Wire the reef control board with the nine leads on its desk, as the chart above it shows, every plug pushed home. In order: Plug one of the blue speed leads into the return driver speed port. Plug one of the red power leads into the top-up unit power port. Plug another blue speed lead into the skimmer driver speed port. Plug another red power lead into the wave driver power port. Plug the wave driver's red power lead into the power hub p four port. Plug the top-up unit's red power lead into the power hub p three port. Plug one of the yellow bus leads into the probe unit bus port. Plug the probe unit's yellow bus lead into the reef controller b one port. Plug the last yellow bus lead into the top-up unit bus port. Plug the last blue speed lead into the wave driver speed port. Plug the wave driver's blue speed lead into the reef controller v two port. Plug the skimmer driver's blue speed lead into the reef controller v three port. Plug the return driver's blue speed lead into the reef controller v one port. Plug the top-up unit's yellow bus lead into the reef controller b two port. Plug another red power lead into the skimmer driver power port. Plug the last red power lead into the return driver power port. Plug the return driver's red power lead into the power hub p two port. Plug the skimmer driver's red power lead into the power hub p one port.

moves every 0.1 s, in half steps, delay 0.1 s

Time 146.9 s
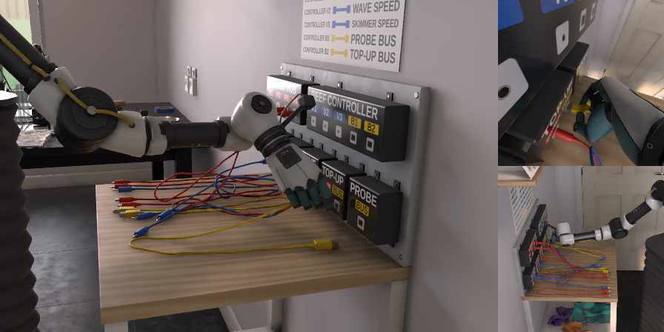C515 R537580473546588514529499404004t516533606i518559609m507545563r490544555l478542550e430538466

R484500495t503515492i503483490m500501499
Rt502511495i502487493
R493498498t502510495i502488493
hold
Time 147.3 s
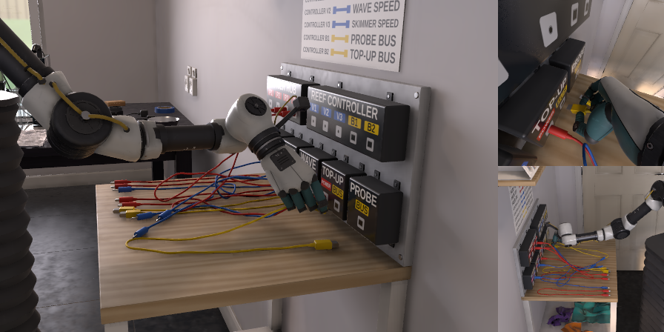C515 R534581472546588514529499404005t517533607i518559609m507546562r490544555l478542550e428540463

hold
hold
R497496500503506500500
R497498500506514501500
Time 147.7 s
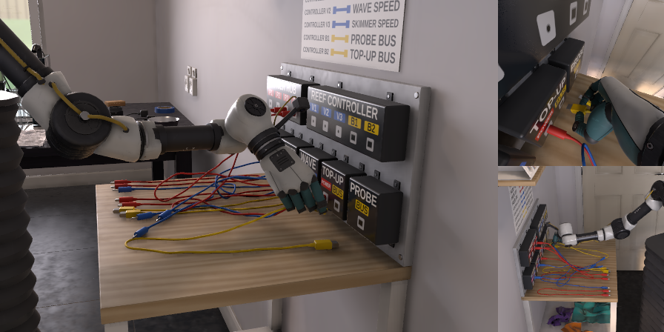C515 R534581472546588514529499404005t517533607i518559609m507546562r490544555l478542550e427540462

R497500500508518501500
R497502500507518502500
R497500500507518502500
R497500500507518502500
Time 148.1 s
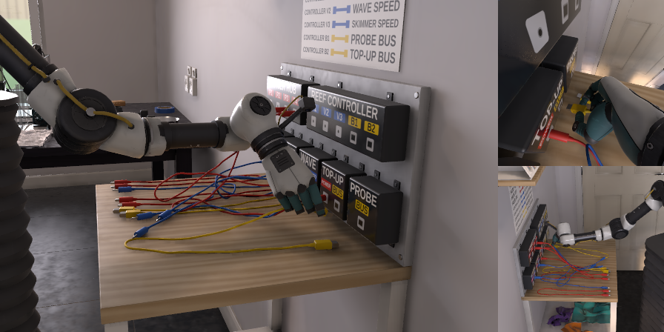C515 R534581471547588512518504402005t517533607i518559609m507546562r490544555l478542550e429539465

hold
hold
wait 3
R496494498
hold
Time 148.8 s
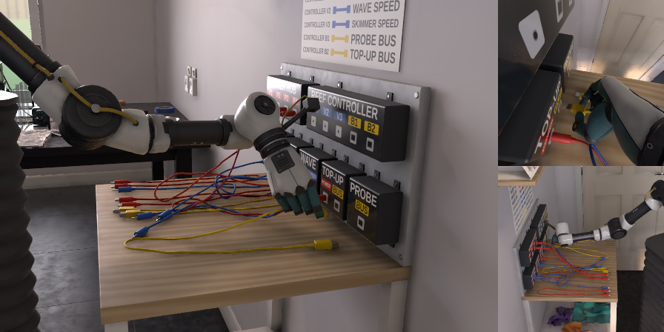C515 R534582471547588512511507401005t517533607i518559609m507546562r490544555l478542550e431537468

hold
hold
R497494500
R501490504493498498500
R506486508486496495500
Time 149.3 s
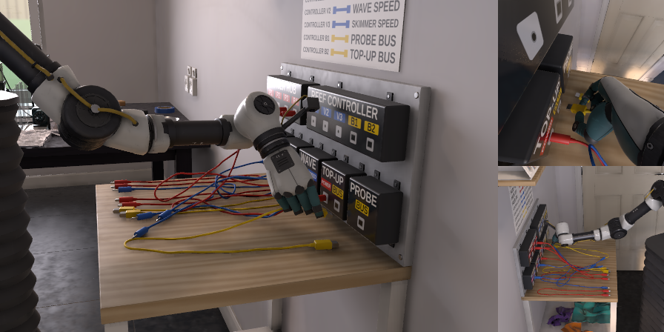C515 R534582471547588512511507401005t517533607i518559609m507546562r490544555l478542550e431537468

R507490510488498497500
R508492507
R505492504
R502490503
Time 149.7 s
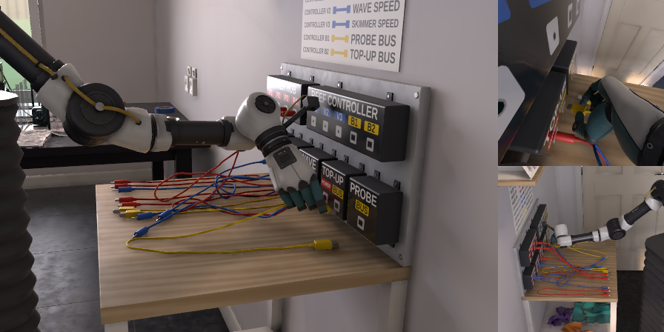C515 R536580472548588506513500401005t517533607i518559609m507546562r490544555l478542550e432536472

R503492500
R503496500
R503496500t501511494i502487492m500499501
Rt502513493i503485491
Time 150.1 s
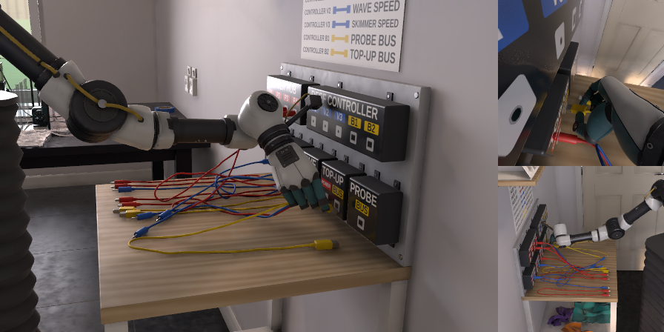C515 R537580472548588506512500401005t517533607i518559609m507546562r490544555l478542550e432535473

Rt503515492i504484490
Rt503517490i504482488
Rt503519489i504480487
Rt503520488i504480486
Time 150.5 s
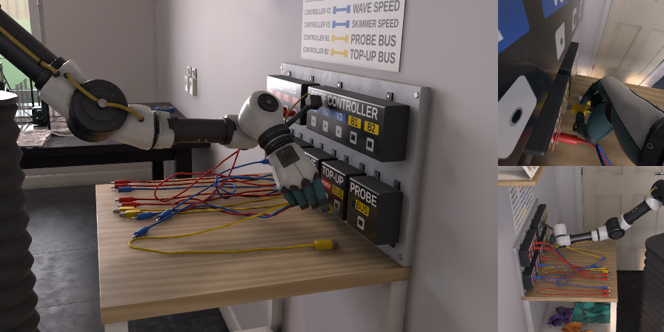C515 R537580472548588506513500401004t517533607i518559609m507545563r490544555l478542550e433535473

R504500502t504525484i505475481
R508504504t504526483i505474480
R511504509
R517500510t506526483
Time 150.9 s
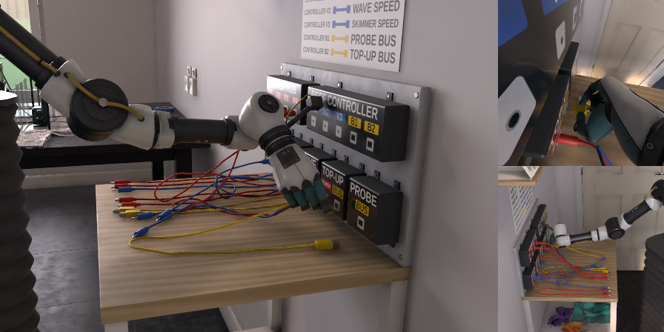C515 R537580472548588506512500401003t515533606i519559609m507545563r490544555l478542550e433535473

R520498510
R521498512
R517498510i506473478
hold
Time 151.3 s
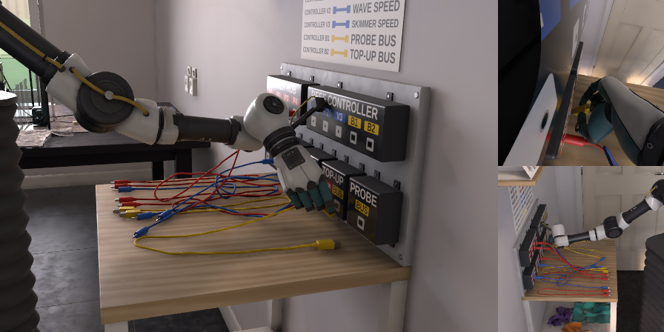C515 R540581473548588506513500401003t513534607i519559610m507545562r490544555l478542550e436532477

Rt508526482i506473478
hold
R494494499
R488496497
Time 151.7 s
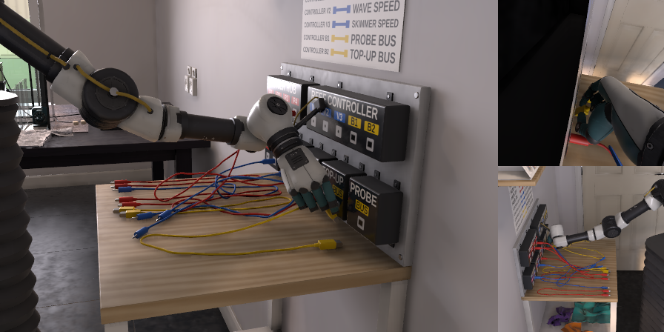C515 R541581474548588506513500401003t513534607i518559610m507545562r490544555l478542550e436531478

R486496495
hold
Rt507525483i506474480
Rt506521486i505478484m500501499
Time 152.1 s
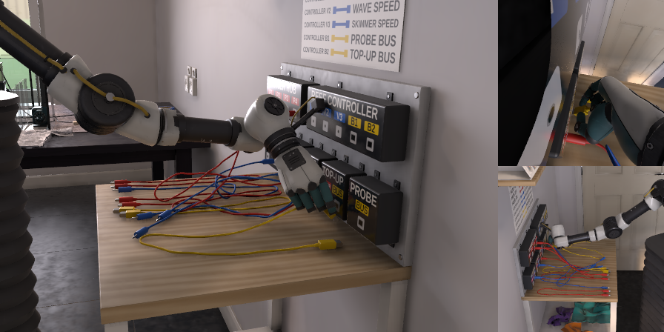C515 R540581473548587506513500401003t514533607i518559610m507545562r490544555l478542550e435533476

Rt505517490i504481488r499501499l500500499
Rt504514492i503484490
Rm500500501l500500501
Rr500499501
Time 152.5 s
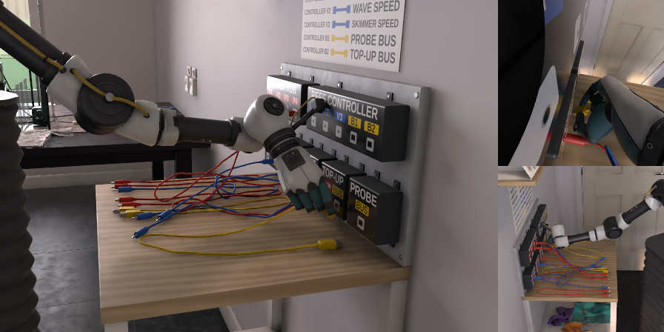C515 R540582473548588506513500401004t516533607i518559610m507546561r490544555l478542550e435533476

R498492501502496499500
R503488500502492499500m500499501
R507488502t503517490i502482488
R511490505t503516491i502483489
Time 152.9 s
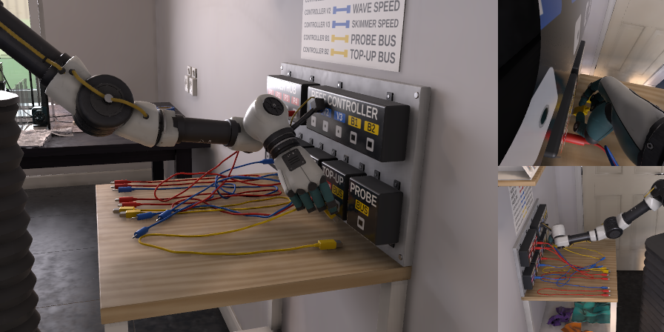C515 R540581473548588508515500401004t516533607i519558610m507546562r490543556l478542551e434533475

R512492506t504518489i503481487
R511494505t505521488i503479485
R508494504t506523485i505477482
Rt507525483i506475480
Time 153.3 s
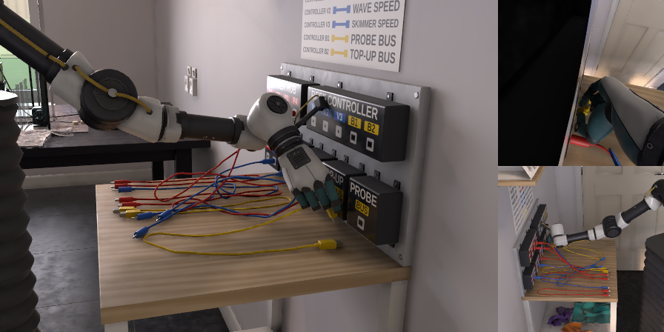C515 R542581474548588508516500401004t514533607i518559610m507545562r490543556l478542551e436531477

Rt507527481i506473478
hold
R497496500t508527481
R490498497
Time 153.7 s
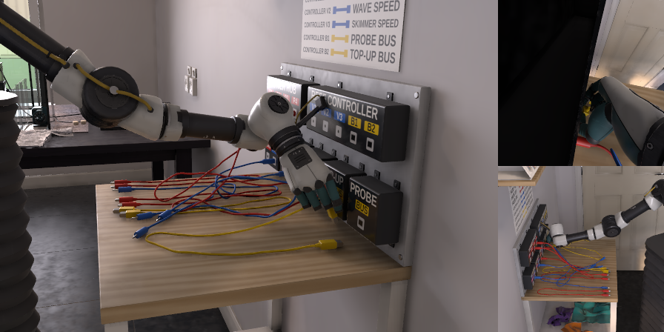C515 R543581474548588508516501401004t513533607i518559610m507545562r490543556l478542551e437530478

R489498495
hold
R494496499t506524484i505476482
Rt505520488i504480486m500501499r500501498l500500499
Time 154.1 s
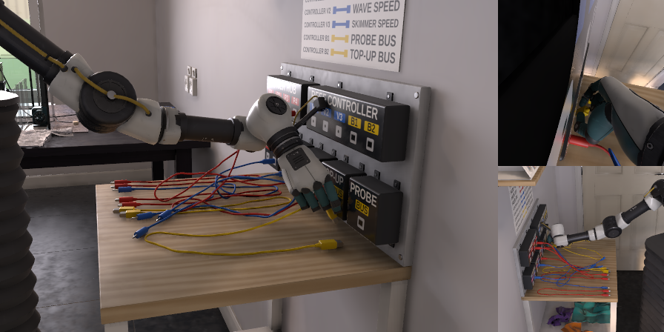C515 R542581473548587508516501401004t515533608i519558610m507545562r490543556l478542551e436532476

Rt504516491i503483489
Rt503515492i503484490r500500499
Rm500499501r500500501
hold
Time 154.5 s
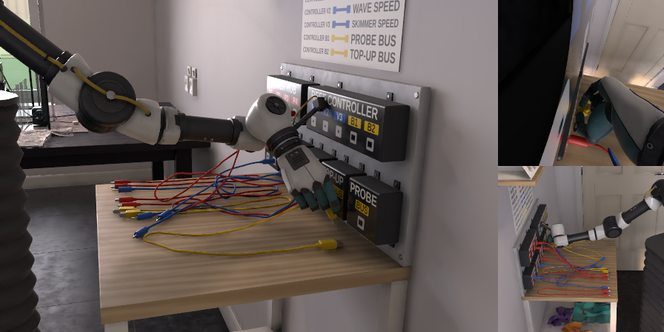C515 R541581473548587508516501401005t516532608i518558610m507546560r490544554l477542550e435532476

R496496501m500499502r500500501l501500501
Rt504517490i504483489
Rt503515491i503485490
hold
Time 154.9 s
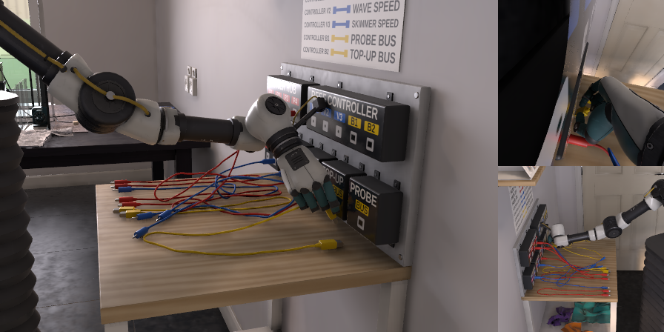C515 R541581473548587508516501401004t515532608i518558610m507545561r490544556l478542550e435532476

hold
Rt503515492
Rt503510494i502491493m500499504r500498502l500499501
Rt502501499i500501497m500499506r500499503l501498505
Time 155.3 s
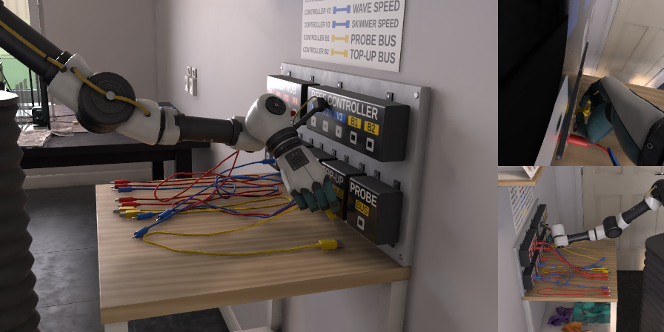C515 R541581473548587508516501401004t516532608i518558610m507545561r490544556l478542551e435532476

Rt502495499i499508497m499499508r500498508l501497506
Rt501494500i499508498m499500507r500498507l501498506
Ri499507500m500500507r500499505
Rt500497500
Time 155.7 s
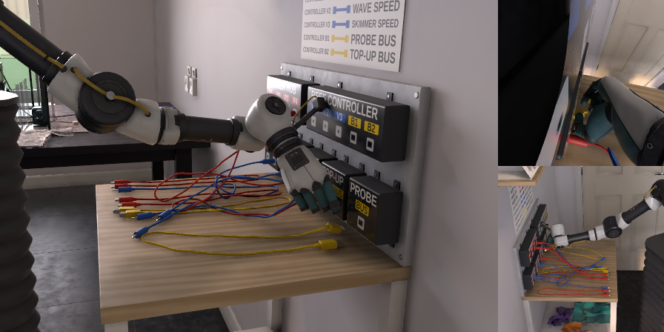C515 R541581473548587508516501401010t518529606i518565607m506544569r490541563l479539557e435532476

Ri500500501r500500502l500500502
R494492499
R485476496t499497500
R470458490
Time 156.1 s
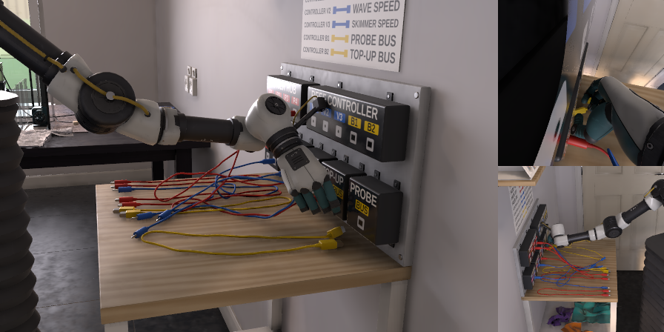C515 R541581473548587509516501401012t518528606i517567608m507544574r490540566l478539560e435532476

R451448481498498501500t499500500
R438448476497494502500t500501500
R432458471494486509500
R429472470490476517500
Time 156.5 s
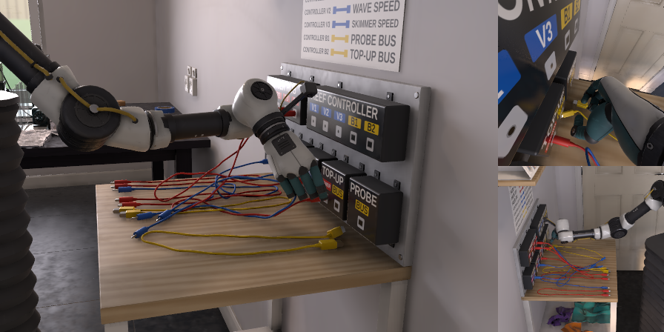C515 R533573470547588508518500402014t517527606i518567608m507544574r490540566l478539560e430538464

R428484476488468524500
R427488484486460528500
R422490495485452531500
R418490506485446533500
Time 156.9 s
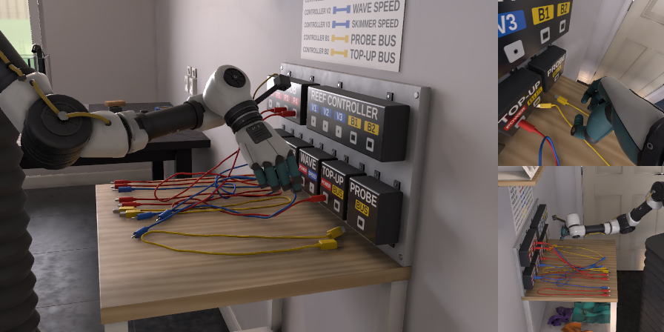C515 R518569466533594510538496407013t517527606i518567608m507544574r490540566l478539560e423539444

R420492519486440535500
R427492529489436535500
R437496539492432536500
R446496545495430534500
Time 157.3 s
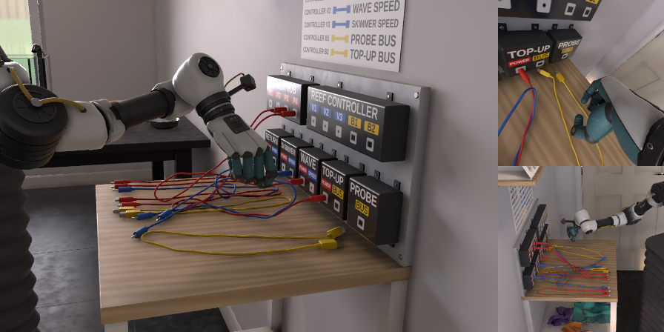C515 R502568468507599508571501430013t517527606i518567608m507544574r490540566l478539560e420533428

R459500549500432530500
R467502554506432528500
R474504556510430527500
R476506555510430525500
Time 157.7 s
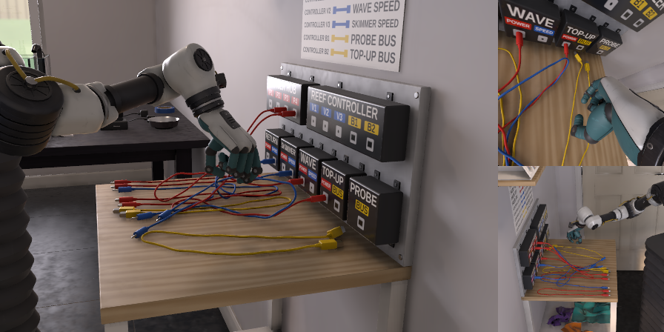C515 R492569478483598504594518470013t517527606i518567608m507544574r490540566l478539560e422527422

R475508550514430522500
R471510546515430521500
R468510538515430521500
R466512535517430520500
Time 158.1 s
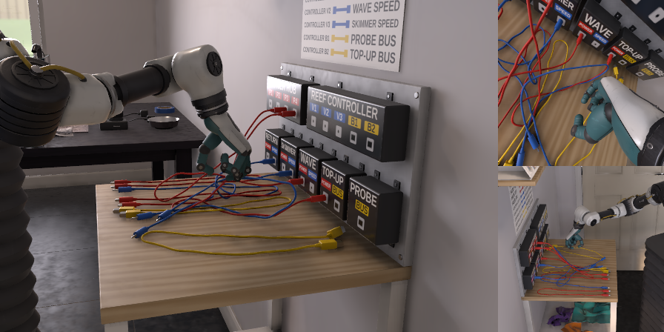C515 R486571487466594499592534520013t517527606i518567608m507544574r490540566l478539560e425524422

R464510532519432519500
R461508528520432517500
R462504523522432516500
R461504518525430517500
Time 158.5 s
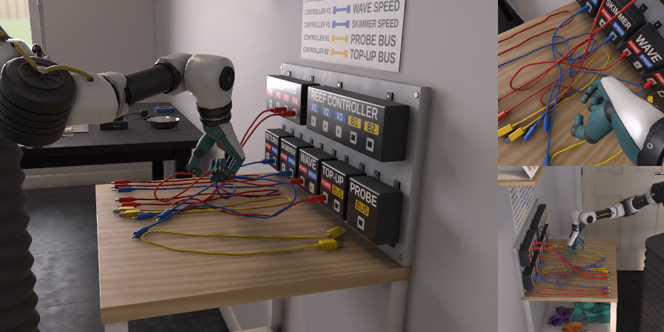C515 R478573493456589490566540563013t517527606i518567608m507544574r490540566l478539560e427524425

R461504511528432514500
R460504507529434513500
R458506501528438512500
R459508498527442510500
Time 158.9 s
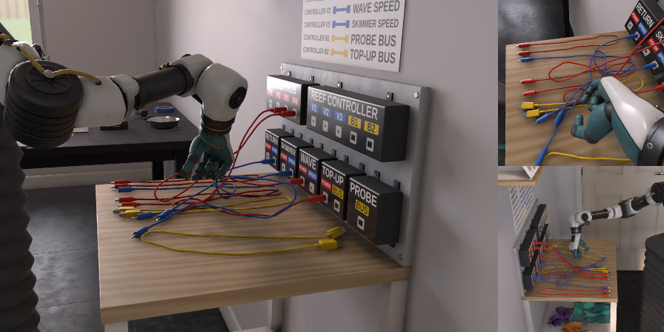C515 R470575495453587484525530592013t517527606i518567608m507544574r490540566l478539560e428526428

R462510493523450508500
R465510493520456507500
R468512494520462507500
R471512494519466506500
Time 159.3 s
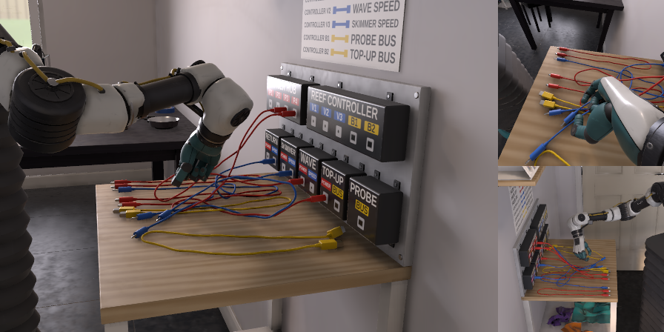C515 R463577494454587482488514598013t517527606i518567608m507544574r490540566l478539560e427528431

R476520495516474505500
R482526496512482503500
R489522498507490502500
hold
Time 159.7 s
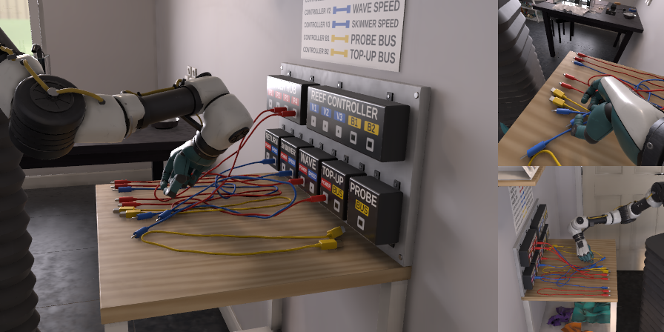C515 R458582493454587484469501595013t517527606i518567608m507544574r490540566l478539560e426532434

hold
hold
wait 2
R500496503
hold
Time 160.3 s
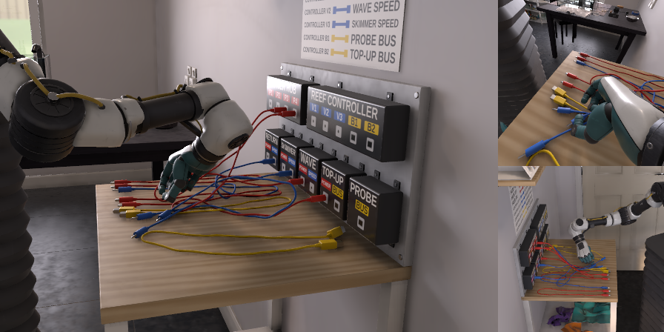C515 R458583493454587484467500594013t517527606i518567608m507544574r490540566l478539560e426533435

R500498503
hold
hold
hold
R484504499489500495500
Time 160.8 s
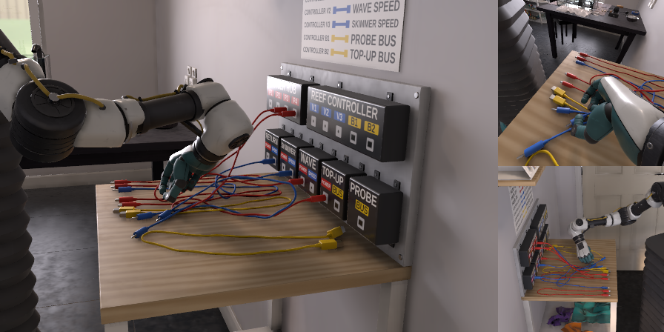C515 R458583493454587484467500594013t517527606i518567608m507544574r490540566l478539560e426533435

R472512498481502491500
R462516498476502490500
R465516496476502490500
R469522495484502495500
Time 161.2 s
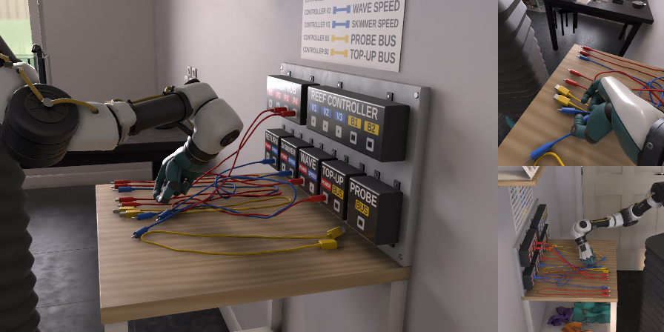C515 R454586493458587475468512594013t517527606i518567608m507544574r490540566l478539560e422535434

R478528497
R485528496
R493520498
R497512500
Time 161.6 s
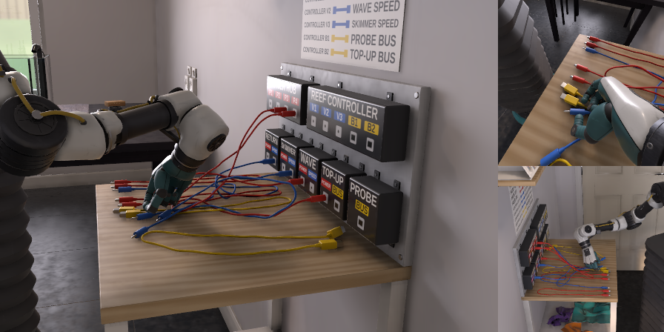C515 R450591492459586469469519593013t517527606i518567608m507544574r490540566l478539560e418539435

R497508502
R496504505500502500500
R493500508501504502500l501500500
R493502510510506503500i499501500
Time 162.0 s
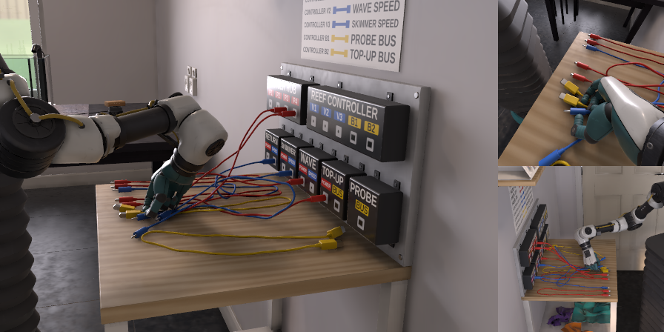C515 R449593492460586470470519594013t517527606i518566608m507544574r490540566l479539560e417540435

R493506510518506507500
R493508510524508510500i499502500l500501500
R493506510523506508500
R496504505516502505500
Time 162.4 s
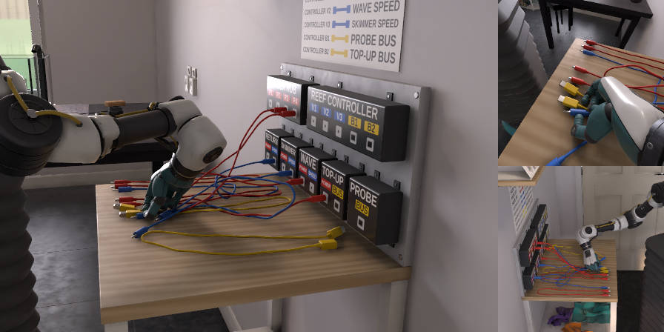C515 R448594494456588481474508596013t517527606i517566607m507544574r490540566l479539559e417537431

R499502498505496504500
Rl500500501
hold
Rl499500501
